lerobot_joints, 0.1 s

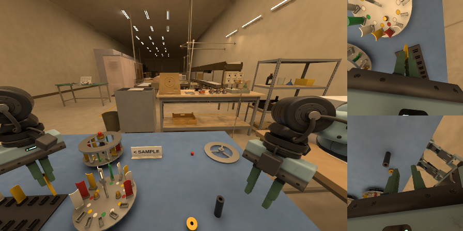R joints 135 57 -83 117 -62 94 -56, 413 -217 155, -12 24 -96, -87 -49 -1, 28. L joints 141 60 -89 105 -75 104 -77, 477 330 164, 0 0 -100, -83 56 0, 5. Torso joints 343. Base. Camera 228 -4 434, 94 -4 -35, -5 -100 0
{"right_j1.pos": 135.5, "right_j2.pos": 57.3, "right_j3.pos": -83.0, "right_j4.pos": 116.9, "right_j5.pos": -61.6, "right_j6.pos": 93.8, "right_j7.pos": -55.6, "right_grip.pos": 26, "left_j1.pos": 141.1, "left_j2.pos": 60.5, "left_j3.pos": -89.4, "left_j4.pos": 105.5, "left_j5.pos": -75.3, "left_j6.pos": 104.3, "left_j7.pos": -76.8, "left_grip.pos": 5, "t1.pos": 343.0, "forward.pos": 0.0, "left.pos": 0.0, "turn_left.pos": 0.0}

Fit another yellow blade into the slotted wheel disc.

{"right_j1.pos": 135.5, "right_j2.pos": 57.3, "right_j3.pos": -83.0, "right_j4.pos": 116.9, "right_j5.pos": -61.6, "right_j6.pos": 93.8, "right_j7.pos": -55.6, "right_grip.pos": 26, "left_j1.pos": 142.8, "left_j2.pos": 58.0, "left_j3.pos": -89.2, "left_j4.pos": 107.1, "left_j5.pos": -72.9, "left_j6.pos": 104.6, "left_j7.pos": -93.9, "left_grip.pos": 0, "t1.pos": 342.9, "forward.pos": 0.0, "left.pos": 0.0, "turn_left.pos": 0.0}
